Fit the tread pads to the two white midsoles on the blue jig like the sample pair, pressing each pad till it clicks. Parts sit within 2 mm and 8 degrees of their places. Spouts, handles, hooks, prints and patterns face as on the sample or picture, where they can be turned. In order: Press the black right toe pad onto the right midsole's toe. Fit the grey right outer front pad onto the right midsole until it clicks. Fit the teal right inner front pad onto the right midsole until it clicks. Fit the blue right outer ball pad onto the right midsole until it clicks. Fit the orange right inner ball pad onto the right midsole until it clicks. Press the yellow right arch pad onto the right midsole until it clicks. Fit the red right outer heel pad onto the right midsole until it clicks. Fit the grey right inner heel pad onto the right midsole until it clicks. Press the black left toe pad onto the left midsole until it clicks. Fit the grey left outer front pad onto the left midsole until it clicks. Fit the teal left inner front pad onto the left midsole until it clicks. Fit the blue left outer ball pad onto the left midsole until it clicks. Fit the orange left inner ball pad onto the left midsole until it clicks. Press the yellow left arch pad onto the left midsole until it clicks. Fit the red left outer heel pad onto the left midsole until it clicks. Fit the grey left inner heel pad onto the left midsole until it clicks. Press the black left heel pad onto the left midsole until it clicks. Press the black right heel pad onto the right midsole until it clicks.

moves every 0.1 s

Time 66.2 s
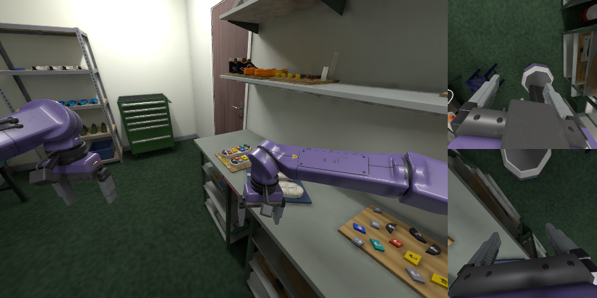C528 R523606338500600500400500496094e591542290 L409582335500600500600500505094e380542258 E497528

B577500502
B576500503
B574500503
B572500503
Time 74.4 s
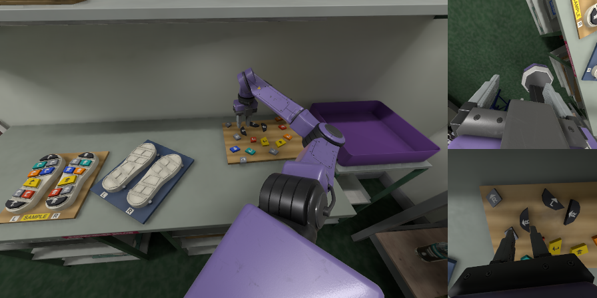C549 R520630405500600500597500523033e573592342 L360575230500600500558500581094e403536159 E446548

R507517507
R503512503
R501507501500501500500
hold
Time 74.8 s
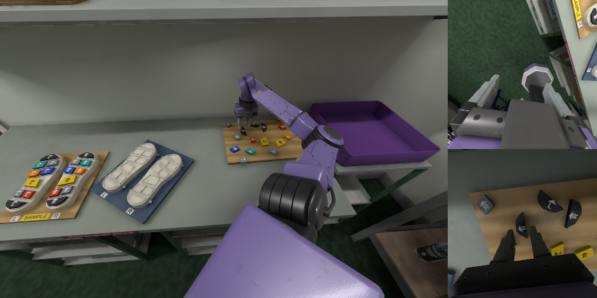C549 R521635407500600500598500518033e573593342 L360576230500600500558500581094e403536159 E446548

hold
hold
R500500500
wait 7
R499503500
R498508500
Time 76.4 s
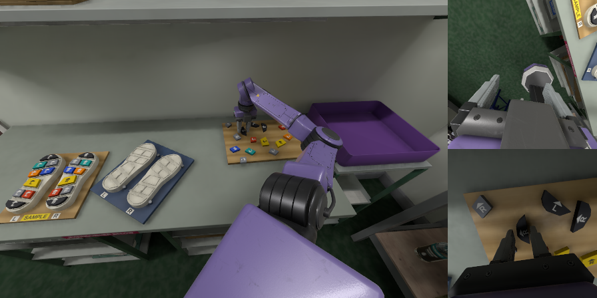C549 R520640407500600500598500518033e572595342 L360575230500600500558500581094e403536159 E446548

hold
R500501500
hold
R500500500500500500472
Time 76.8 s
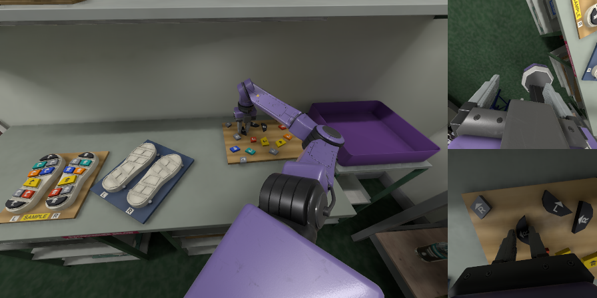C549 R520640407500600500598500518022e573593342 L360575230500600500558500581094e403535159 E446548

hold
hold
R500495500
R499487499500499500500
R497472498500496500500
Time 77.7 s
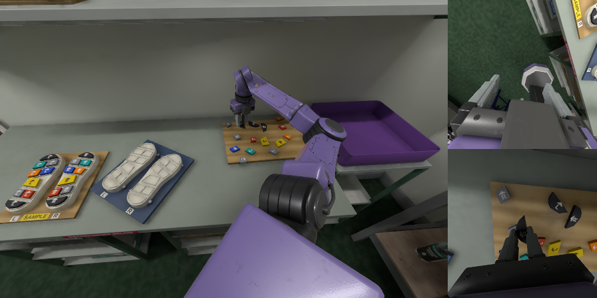C549 R515626404500600500591499542021e572588344 L360575230500600500558500581094e403535159 E446548

R467491480500452500500
R466497480499450500500
R465499479499449500500
R465500479499450501500
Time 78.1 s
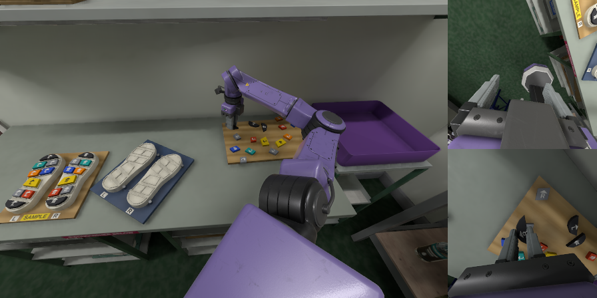C549 R504625397501600500554499584021e570583346 L360575230500600500558500581094e403535159 E446548

R465500478500449501500
R465500479500449501500
R465500479500449501500
R465500479500449500500
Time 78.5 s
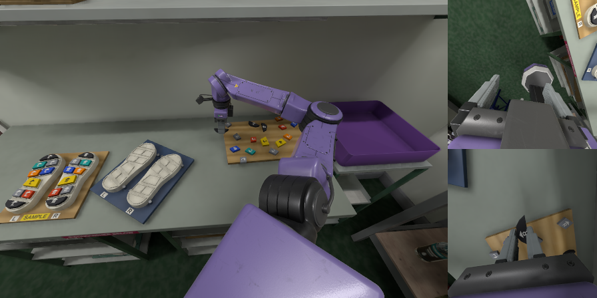C549 R493625390500600500500500600021e566577349 L360575230500600500558500581094e403535159 E446548

R465500479500449500500
R465500479500449500500
R466500479499449500500
R465499479499450501500
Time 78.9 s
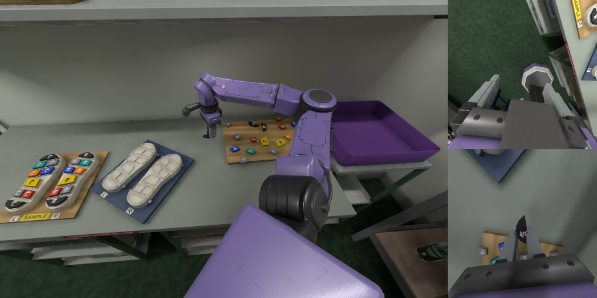C549 R482625384501600500445500584021e560569352 L360575230500600500558500581094e403535159 E446548

R465499479499450501500
R465499479500449501500
R465500479500449501500
R465500479500449500500
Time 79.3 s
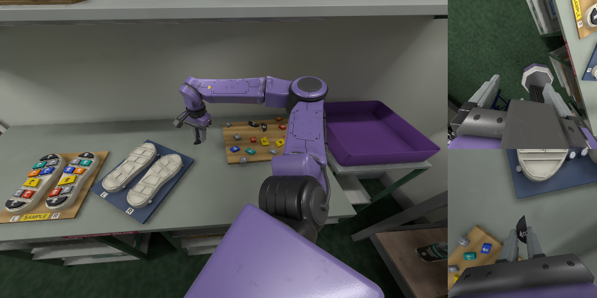C549 R470625377500600500409500541021e552562354 L360575230500600500558500581094e403535159 E446548

R465500479500449500500
R465499479500449500500
R465500479499449500500
R465499479499449501500
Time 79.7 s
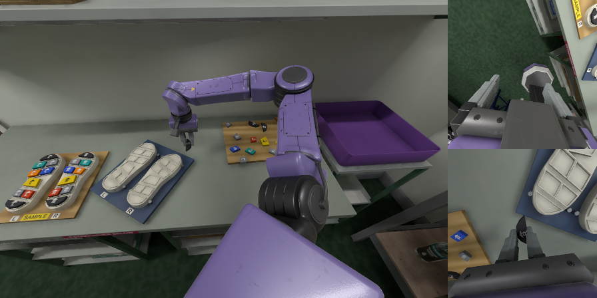C549 R459625370501600500401501485021e541556355 L360575230500600500558500581094e403535159 E446548

R466500479499450501500
R467500480500452501500
R469500482500455501500
R475502485500463500500
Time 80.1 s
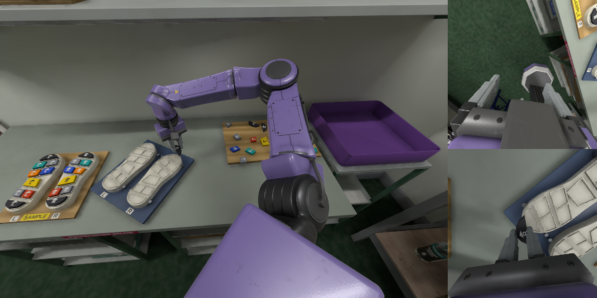C549 R448625364500600500423500436021e531552355 L360575230500600500558500581094e403535159 E446548

R481504488500472500500
R489507492500482500500
R494510496
R498510498
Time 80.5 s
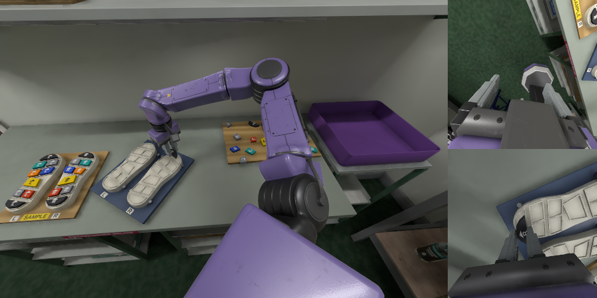C549 R444627361500600500438500422021e526551355 L360575230500600500558500581094e403535159 E446548

R499509500
R500505500
R500503500
hold
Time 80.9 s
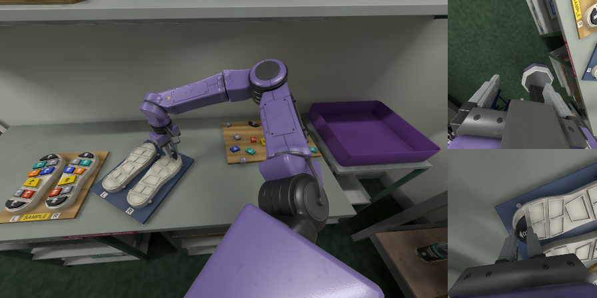C549 R444629361500600500438500422021e525552355 L360575230500600500558500581094e403535159 E446548

hold
hold
R502501500
R504502499
R504503499
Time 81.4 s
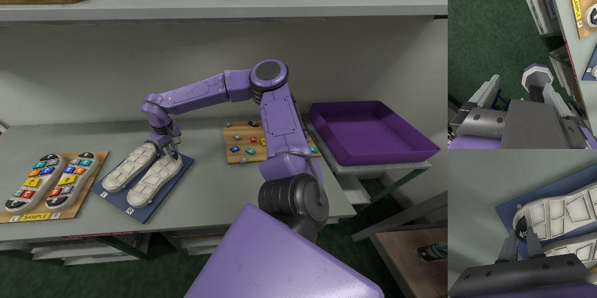C549 R445630361500600500438500422022e525552355 L360575230500600500558500581094e403535159 E446548

R503505499
R502507499
R501510499
R500511500
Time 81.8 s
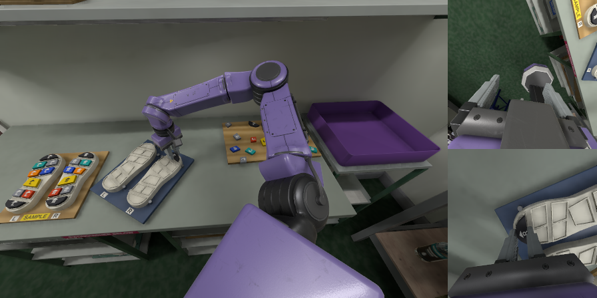C549 R446632361500600500438500422022e526553356 L360575230500600500558500581094e403535159 E446548

R500511500
R500511501
R500514501
R500516501
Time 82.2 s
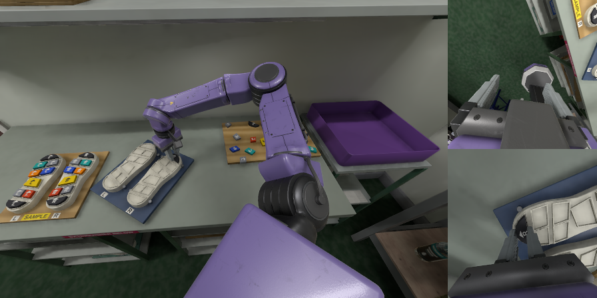C548 R445634361499600500438500422022e525554357 L360575230500600501558500581094e402536160 E446548

R500518502
hold
hold
R500518502
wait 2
R501510501
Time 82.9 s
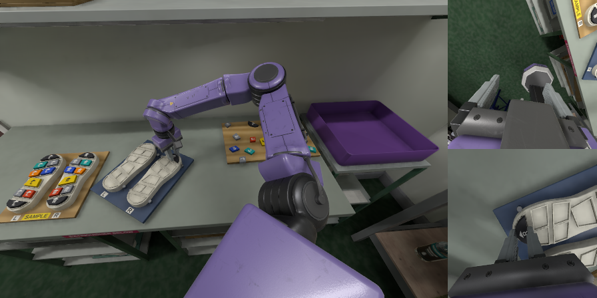C548 R444634362499600501437500422022e524554357 L360575231500600501558499581094e402536161 E446548

R501504501
R501501500
R501500500499499499510
R500499500499499499506
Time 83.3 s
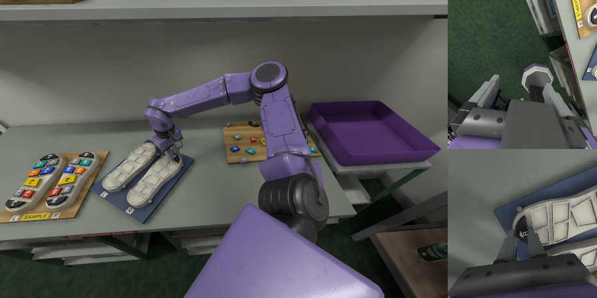C549 R445634361499600500438500422032e526554356 L360575230500600500558500581094e403535159 E446548

R500498500
R500495499
R501491500
R501483501500502500500
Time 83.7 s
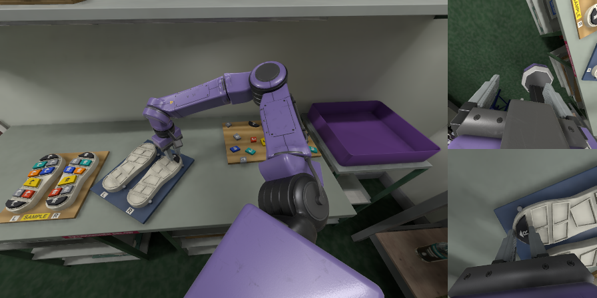C549 R446632361500600500438500421028e526553356 L360575230500600500558500581094e403535159 E446548

R503476502500505500500
R509478505500514500500
R515483508500522500511
R522492511500532500500
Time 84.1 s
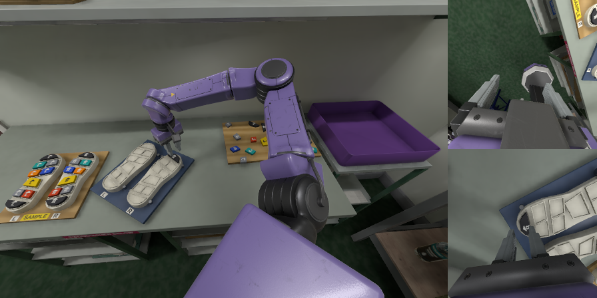C549 R447626362500600500432500427028e529551355 L360575230500600500558500581094e403535159 E446548

R525496513500537500500
R527499515500541500500
R528500515500542500500
R528500515500543500500
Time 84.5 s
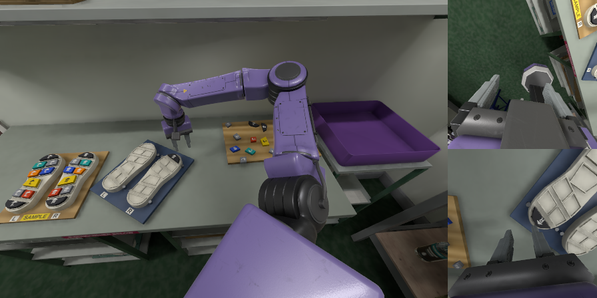C549 R456625367499600500406499466039e538553355 L360575230500600500558500581094e403535159 E446548

R529501515500543500500
R529501516500543500500
R529501516500543499500
R528500516500543499500
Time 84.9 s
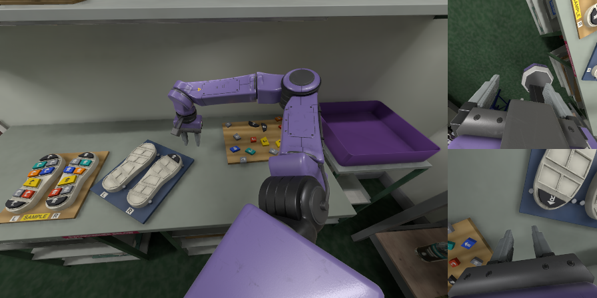C549 R465625372499600500401499514039e547558355 L360575230500600500558500581094e403535159 E446548

R528500515500543499500
R528500515500543500500
R529500515500543500500
R529500515500543500500
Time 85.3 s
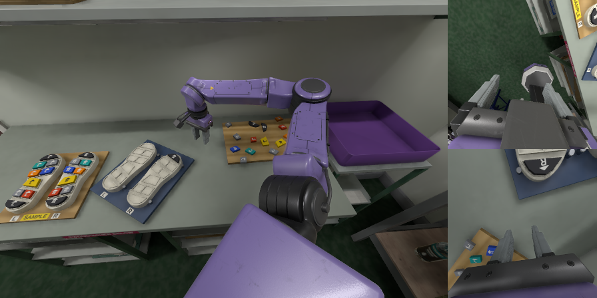C549 R474625377499600500419500558039e555563353 L360575230500600500558500581094e403535159 E446548

R529500515500543500500
R528500515500543500500
R528500516500543499500
R528501515500543499500
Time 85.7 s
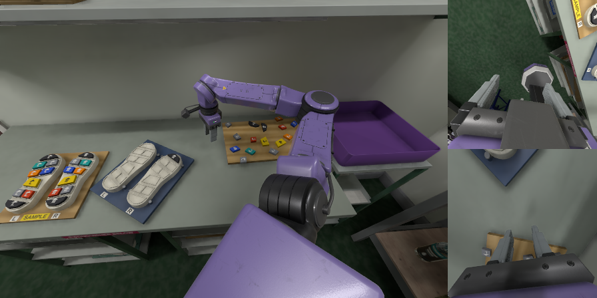C549 R484625382499600500456500590039e562571351 L360575230500600500558500581094e403535159 E446548

R529500515500543499500
R528500515500543500500
R528500515500542500500
R528500516500542499500
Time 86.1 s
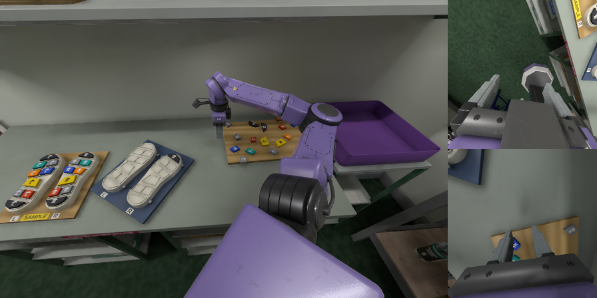C549 R493625387499600500503500600039e567579348 L360575230500600500558500581094e403535159 E446548

R529500516500543499500
R529500516500543499500
R529500515500543500500
R528501514500541500500e508513492
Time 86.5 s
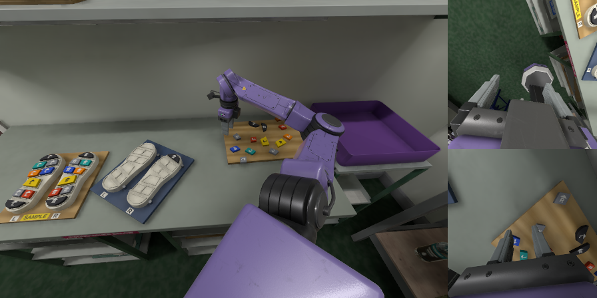C549 R502625392500600500549500587039e571586345 L360575230500600500558500581094e403535159 E446548

R526503513500539499500e508510492
R522509512500534499500
R518515510500528499500
R514520508500520500500
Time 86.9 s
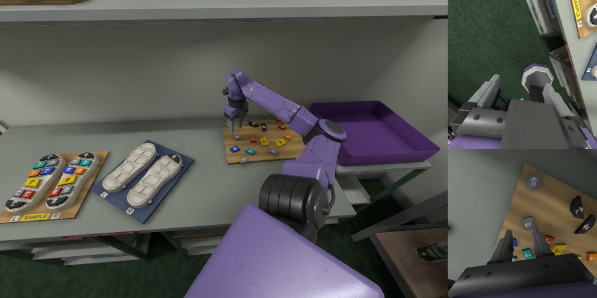C549 R510627396500600500579500561039e573589343 L360575230500600500558500581094e403536159 E446548

R509521505500513500500
R505519503501507500500
R502514501
R501509500
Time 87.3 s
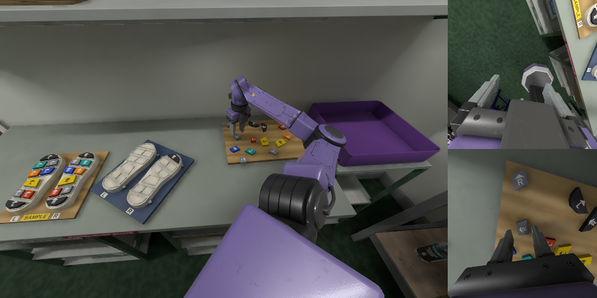C549 R512633397500600500586500551039e573593341 L360575230500600500558500581094e402536159 E446548

R500505499
hold
R500501500
hold
hold
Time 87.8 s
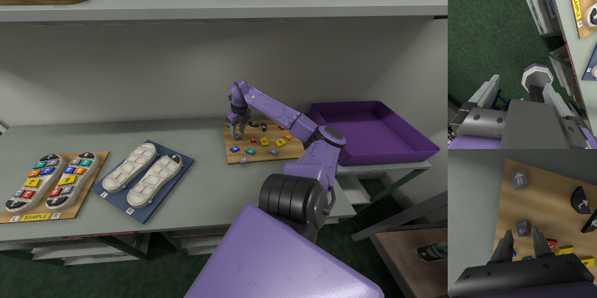C549 R512635397500600500586500551039e574593341 L360575230500600500558500581094e403536159 E446548

R500504500
R500508500
R500512499
R500514499
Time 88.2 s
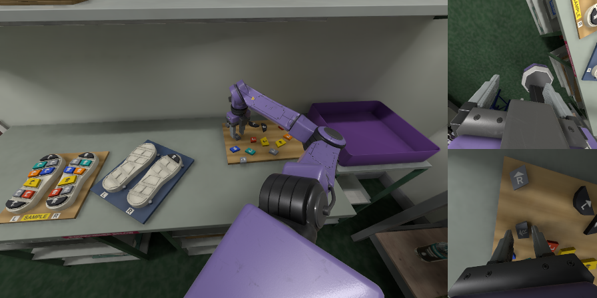C549 R512637397500600500586500551039e574594341 L360575230500600500558500581094e403536159 E446548

R500512500
R500509500500500500491
hold
hold
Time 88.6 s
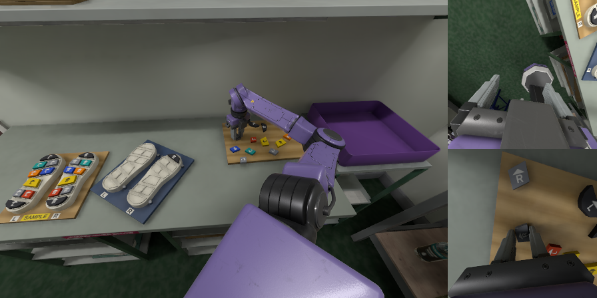C549 R512640397500600500586500551030e574595341 L360575230500600500558500581094e403536159 E446548

hold
R500500500500500500470
hold
R500499500
R500495500
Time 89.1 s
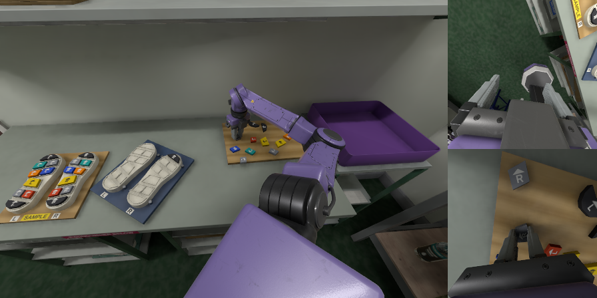C549 R512640397500600500586500551023e574595341 L360575230500600500558500581094e403536159 E446548

R500489500
R498476499500497500500
R494464497500493500500
R486461492500483500500
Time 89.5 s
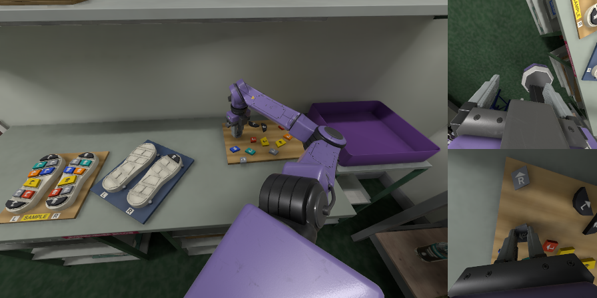C549 R512634397500600501585500553023e574593341 L360575230500600500558500581094e402536159 E446548

R478465488500472500500
R471478484500462499500
R467489482499456499500
R465496481499454500500
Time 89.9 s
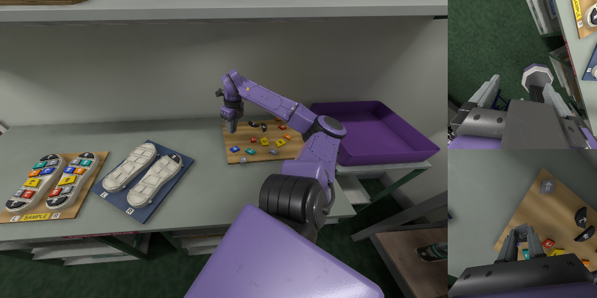C549 R504625393501600501560499580023e571585345 L360575230500600500558500581094e403536159 E446548

R464499481499453501500
R464500481500452501500
R463500480500452501500
R463500480500452501500
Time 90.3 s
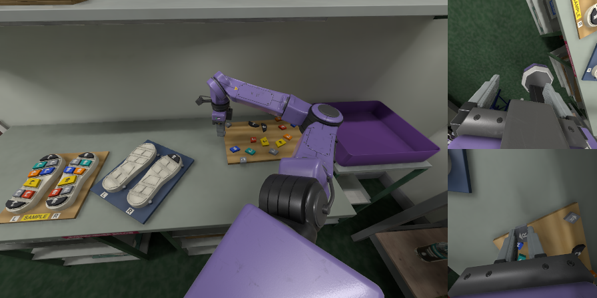C549 R492625386501600500511500599023e566577349 L360575230500600500558500581094e403536159 E446548

R463500480500452501500
R464500480500452500500
R464500480500452500500
R464500481499452500500
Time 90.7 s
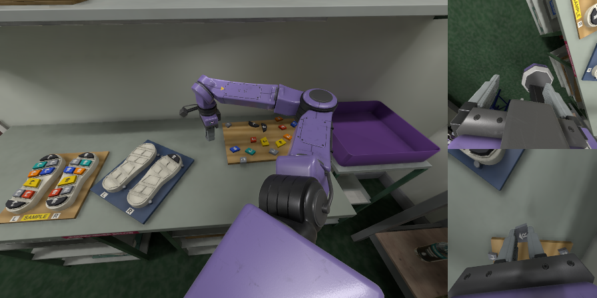C549 R480625380501600501458500591023e559568352 L360575230500600500558500581094e403536159 E446548

R463500481499452501500
R463500481499452501500
R463500480500453501500
R463500480500453501500
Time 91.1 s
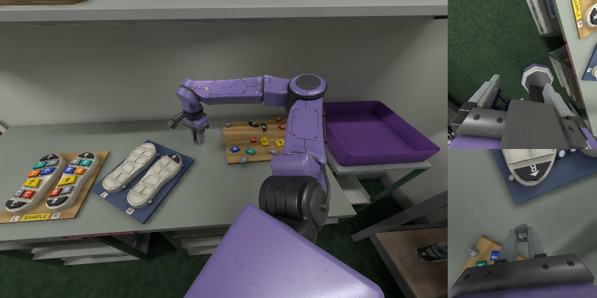C549 R469625374501600500418500557023e549559354 L360575230500600500558500581094e403536159 E446548

R463499481500452501500
R463499481499452501500
R464499481500452500500
R464500480500452500500
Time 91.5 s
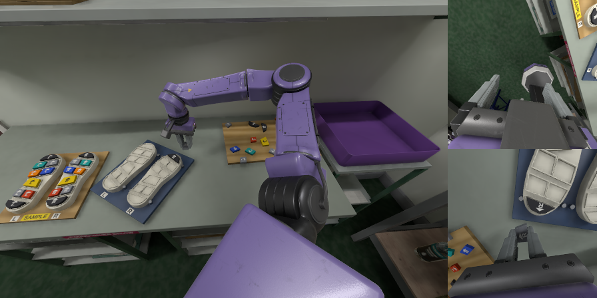C549 R457625368500600500400500507023e538554355 L360575230500600500558500581094e403536159 E446548

R464500481500452501500
R464500481500453500500
R464500481500454501500
R467500482500457500500
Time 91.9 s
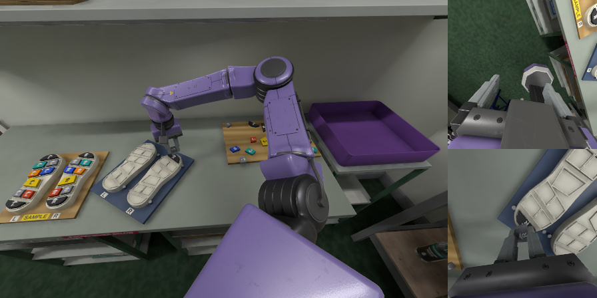C549 R445625361500600500411500455023e526550355 L360575230500600500558500581094e403536159 E446548

R471501484500461500500
R478502488500470500500
R484505491499478501500
R491508495499487501500
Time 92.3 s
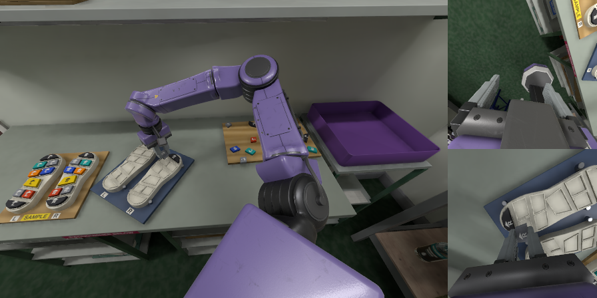C549 R437626357500600500434500425023e518549354 L360576230500600500558500581094e403536159 E446548

R496510498
R498509499
R500507500
R500505500
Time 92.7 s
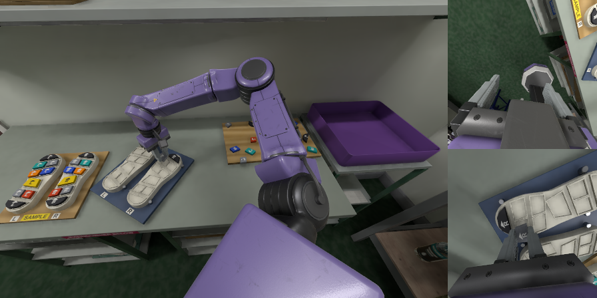C549 R436629356500600499438499421023e516551354 L360575230500600500558500581094e403536159 E446548

hold
hold
hold
hold
R500503499
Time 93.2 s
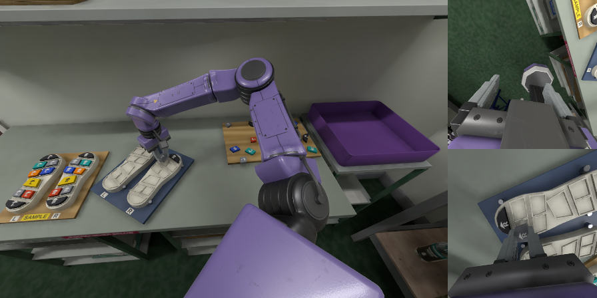C549 R436629356500600499438499421024e516551354 L360575230500600500558500581094e403536159 E446548

R501506499
R501509499
R501510500
R500511500
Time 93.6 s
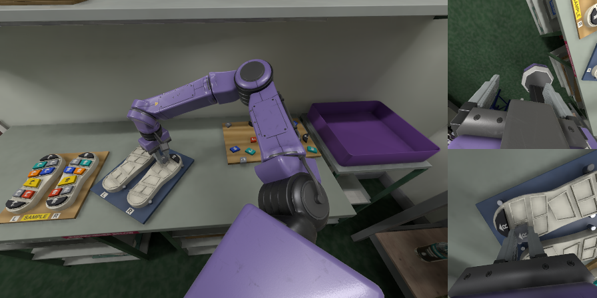C549 R436632356500600499438499421024e516552354 L360575230500600500558500581094e403536159 E446548

R500511500
R499512501
R500513501
R500516502
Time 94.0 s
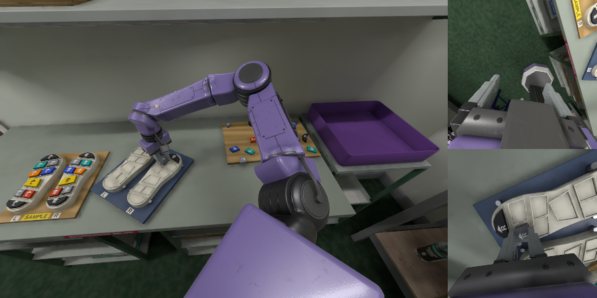C548 R435634357499600500438499422024e515553355 L360575230500600501558500581094e402536160 E446548

R500518502
R500518502500500499500
hold
hold
hold
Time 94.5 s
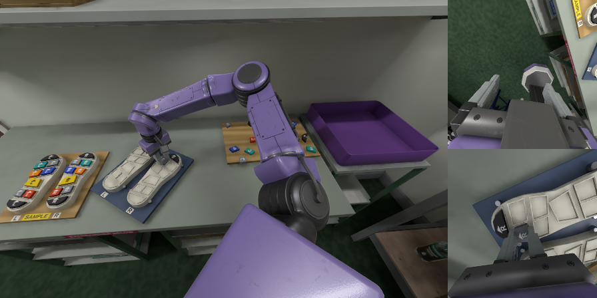C548 R435634357499600500438500422024e514553356 L360575231500600501558500581094e402536160 E446548

R501510502
R501504501
R501501501
R501500501500500500510
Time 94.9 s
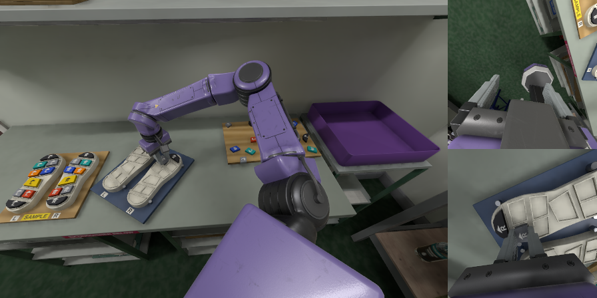C549 R436634356500600500438500422024e516553354 L360575230500600500558500581094e403536159 E446548

R501500501500500500506
hold
R500499500
R500498500
R500495500
